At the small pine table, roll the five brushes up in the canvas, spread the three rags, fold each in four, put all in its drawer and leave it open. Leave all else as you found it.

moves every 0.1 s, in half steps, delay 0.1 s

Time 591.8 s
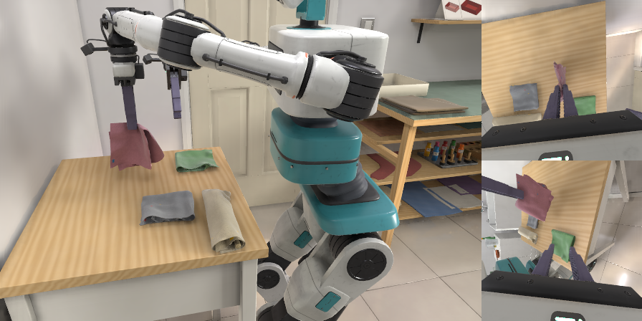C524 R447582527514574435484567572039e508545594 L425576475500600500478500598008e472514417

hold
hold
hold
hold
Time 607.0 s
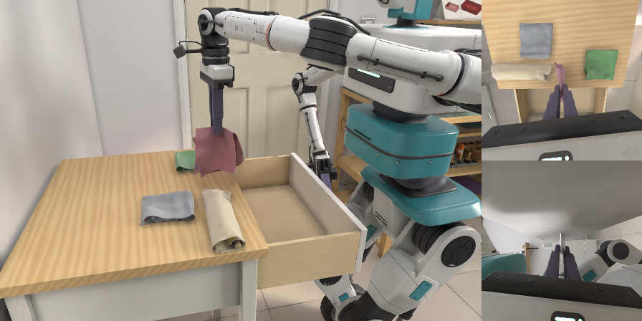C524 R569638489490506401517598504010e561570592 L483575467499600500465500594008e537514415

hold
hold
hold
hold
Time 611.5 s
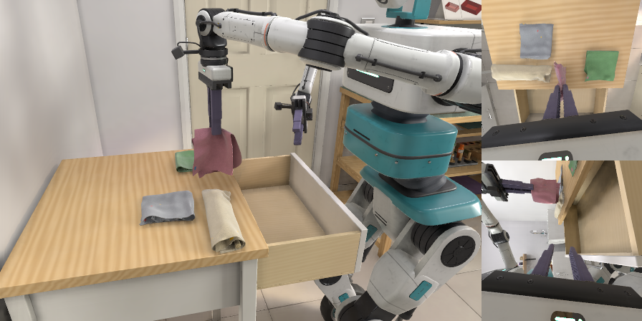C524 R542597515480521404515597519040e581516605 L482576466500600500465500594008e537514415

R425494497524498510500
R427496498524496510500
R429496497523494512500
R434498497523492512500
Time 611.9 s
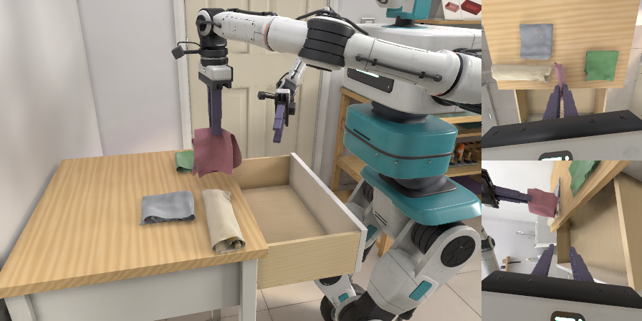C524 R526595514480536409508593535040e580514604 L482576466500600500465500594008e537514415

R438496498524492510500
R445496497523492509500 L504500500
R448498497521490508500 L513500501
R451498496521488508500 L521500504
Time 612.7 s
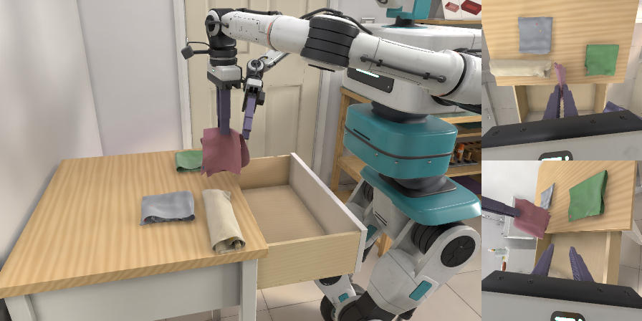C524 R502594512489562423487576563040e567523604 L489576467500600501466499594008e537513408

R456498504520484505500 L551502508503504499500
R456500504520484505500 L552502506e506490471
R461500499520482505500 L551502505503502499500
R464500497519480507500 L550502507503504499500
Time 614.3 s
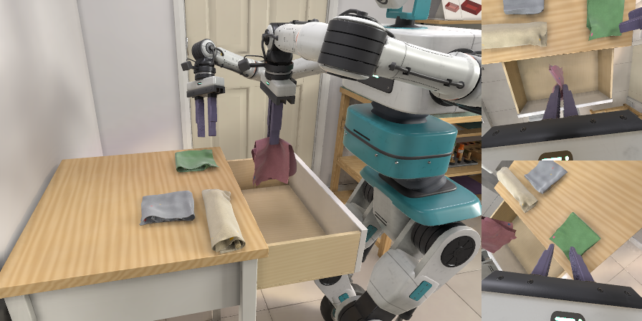C524 R471594508503592461424528559041e528558573 L520583468498599510476490596008e540513388

R470506489514468511500 L504524493503502502500
R472508488514468511500 L502526492503502502500
R472508488514468511500 L501526494
R472508488514468511500 L500528493503500499500
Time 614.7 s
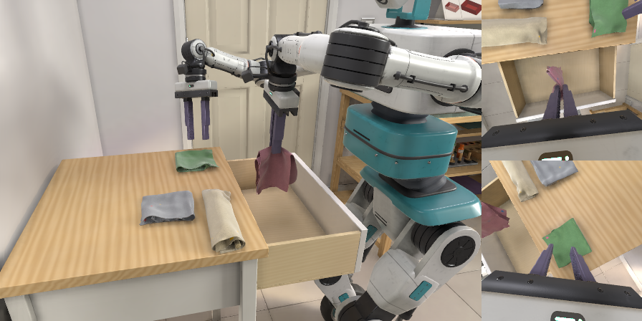C524 R465596506503596472409515540044e521556565 L522589466497599513477487596008e541517384

R474508489513468510503 L500530496504500500500
R477508488514470508500 L500530496503502502500
R477506488514470508500 L501532494503502502500
R477506488513472506500 L500532493503500502500
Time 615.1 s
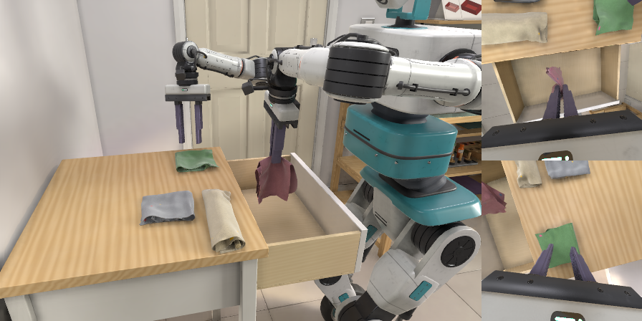C524 R460597503502598481402506520044e517552556 L522595465497599515477484596008e541521382

R478508489511474505497 L500530496504500500500
R480508490510476503500 L500530496
R482506491510478503500 L499528497502500501500
R484504492510480503500 L499524497503500502500
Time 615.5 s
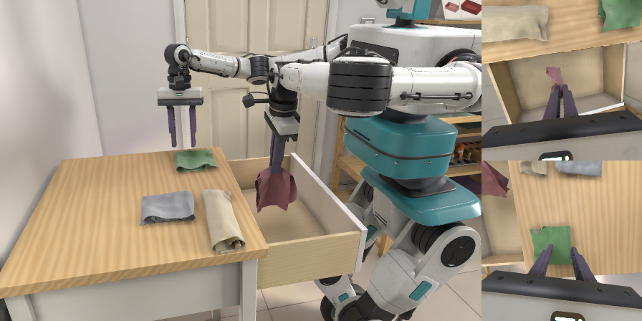C524 R455599501501600491400501499047e513549549 L522602464496598518478482596008e542526379

R487506494508482502500 L500522496
R490504494506484501500 L500520496
R491504495506488501500 L499516497502500501500
R493502496503492502500 L498512499e501500498
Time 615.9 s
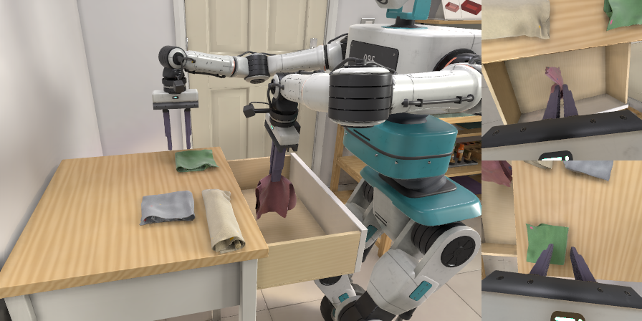C524 R452600499501600497401500484044e511547543 L522607463495598519478480596008e542529378

R495500497502494501500 L500508500
hold
hold
hold
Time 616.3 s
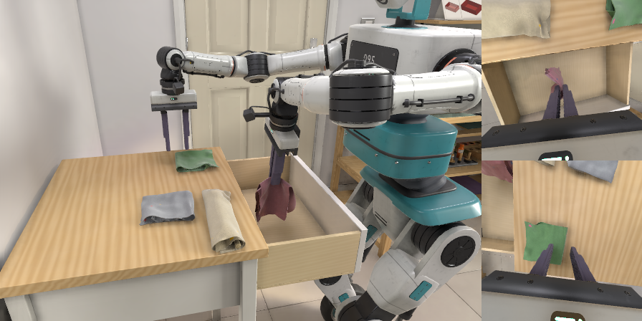C524 R450601499500600500402500478044e511546541 L522610463495598520478479595008e542529377

hold
R500502500
hold
hold
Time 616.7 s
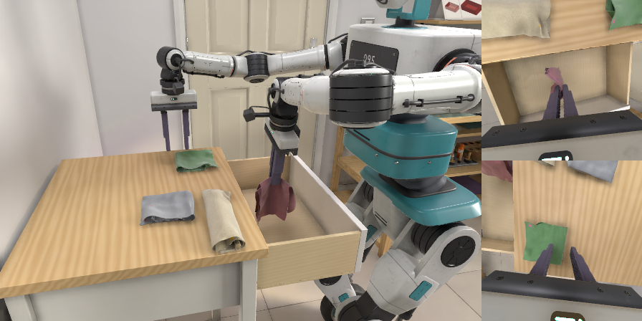C524 R450601498500600500402500478044e511546541 L522610463495598520478479595008e542529377

R500506500501500498500 L500508500503500499500
R502512501500502496496 L501516498
R501520498502502492500 L499526497504500500500
R501526498502502489500 L501532498506500501500
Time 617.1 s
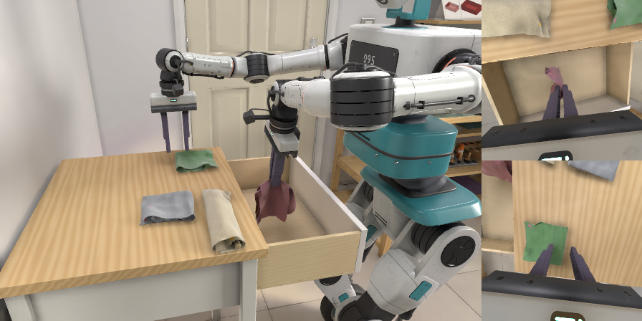C524 R450602499501600501402501478044e511547540 L522611463495598521478478595008e543531377

R500528500502502492500 L502534497
R500526500500500496500 L500532496503500502500
R502524501501500498500 L501528491503500502500
R500522500 L503526483504500500500
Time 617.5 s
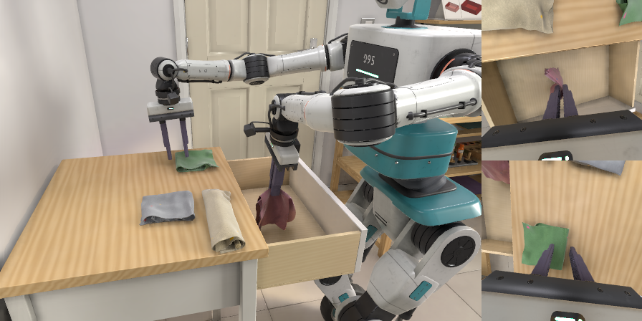C524 R451608499508600502402508480040e510547535 L522618462494597525479475594008e544536374

R500518500 L505522477
R500516500 L506520471
R500512500500500500503 L506516466
R500510500 L506514464
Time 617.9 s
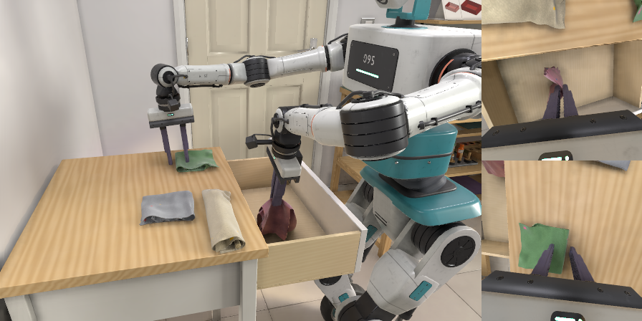C524 R451612498508600502402508480040e511549534 L523623458494596527479473594008e547539369

R500506500 L507514462496500500500e514496481
R500504500500500500496 L508512460494500499500e512494484
L508512460494502499500e513496482
L508516460494500499500e513498482
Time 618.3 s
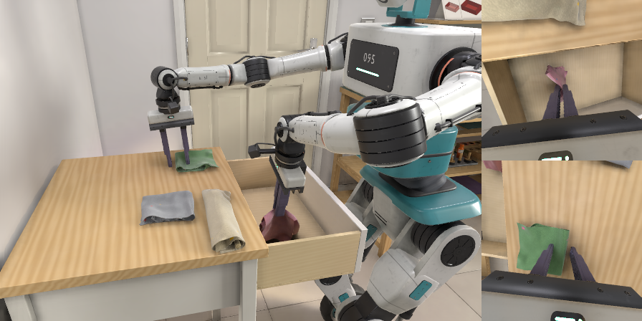C524 R451614499508600502402509480043e511549534 L524626449494597524479475594008e551539364

L503516464494500499500
R500500500500500500496 L504518467494500499500
L505522468492500498500
R502500501500500500496 L505524468492500498500
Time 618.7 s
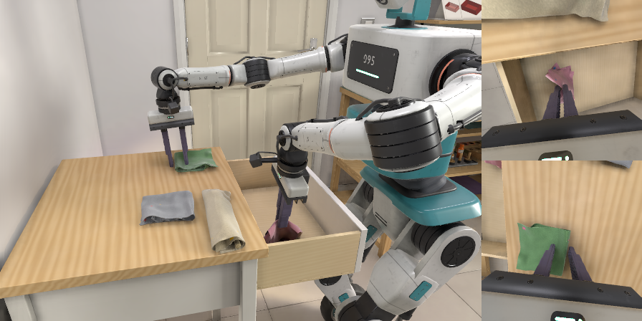C524 R451614498508600502402509480035e511549534 L526630441495598520479479595008e553539361

L503524472492500498500
R502500501500500500496 L504526474491500499500
L504526474491500499500
R500500500500500500496 L504524474492500498500
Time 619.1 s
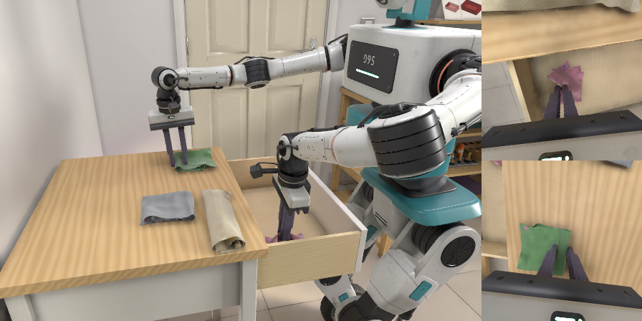C524 R451614499508600502402508480027e511549534 L527636434497599514479486597008e554540360

R502500501 L505524477492500498500
R502500501500500500496 L504524479491500499500
R502502501 L503522483491500499500
R503502499500500500496 L503520488494500499500
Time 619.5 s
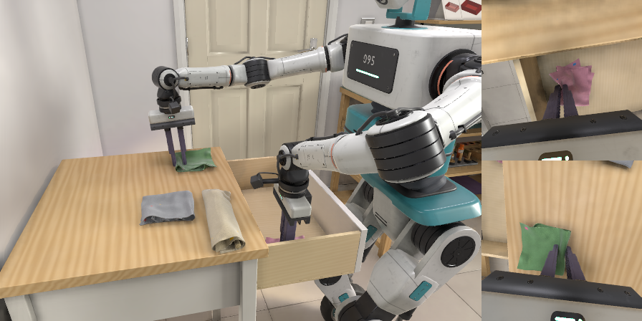C524 R451614499508600502402508480019e511550535 L527640430498600509478491597008e554542360

L501522491e496506507
R503500499500500500496 L501522494498500499500e496506507
L502520497498500499500e496506507
R502502501498500499497 L501518498497500501500
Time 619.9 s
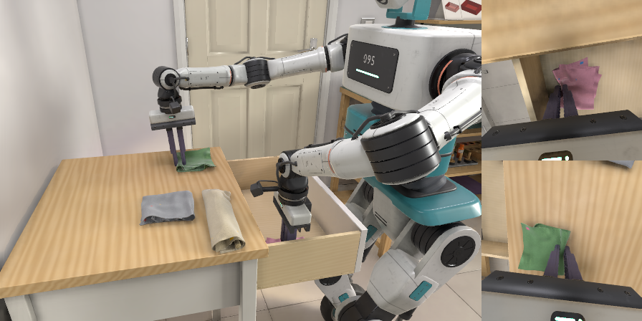C524 R452613499508600502402508480012e511550535 L528646427499600505478495597008e553544362

L499514497
R500502500501500498497 L499510497
R500502500
R500502500500500500497
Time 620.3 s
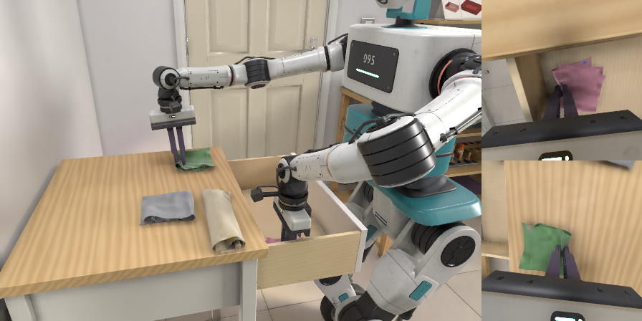C524 R452613499509600502402509480008e511550535 L528649426499600503478496598008e553545363

R500502500
hold
hold
R498500499500500500505 L499500502500500500505
R498498499500500500516 L500500504500500500514
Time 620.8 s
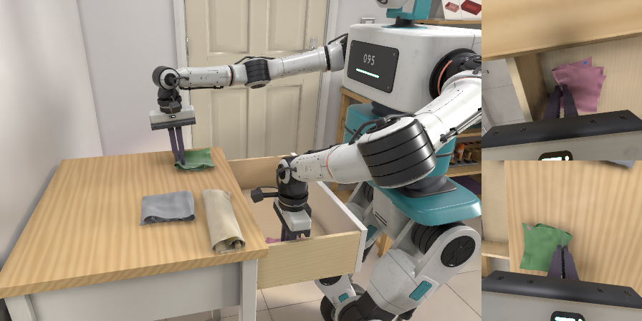C524 R452613499509600502402509480004e511550535 L528649426499600504478496598008e553545363

R498496499 L500500504
R498494499500500500528 L500500504500500500516
R498492499 L500498504
R498490499499500502513 L498496503
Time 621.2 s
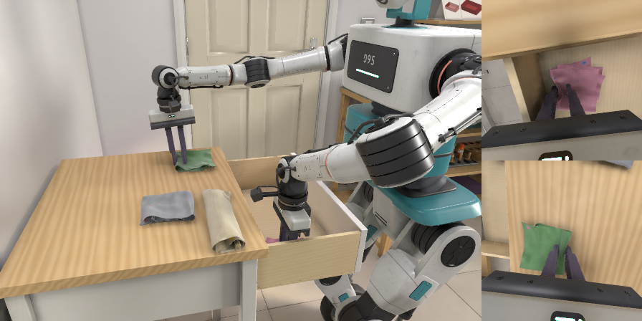C524 R452613499509600502402509480029e511549535 L528649427499600503478496598024e552545363

R500488500 L499492502
R500490500501500503505 L500488500
R501492498501500503500 L501482498
R502494501 L500478500
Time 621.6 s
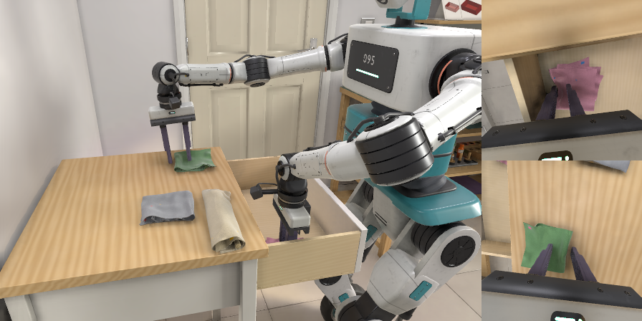C524 R451610499508600502402508480047e511548536 L528647428499600503478496598024e552545363

L500476500
R500500500 L501476498
R501504498 L501476498
R501510498 L500476500
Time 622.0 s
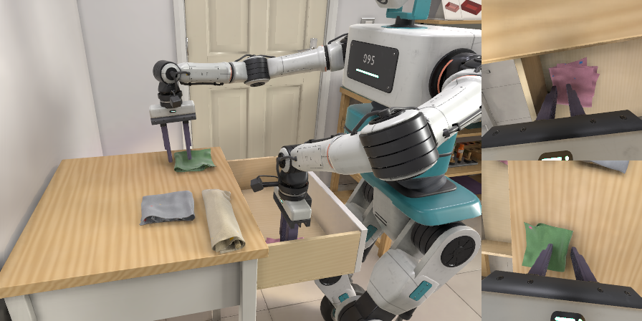C524 R452610499507600502402507480047e511548537 L528642427499600503478496598024e553542362

R500514500 L500474504
R499514502 L499474509498500499505
R500512500 L498474515
R500510500 L499472521498500499504
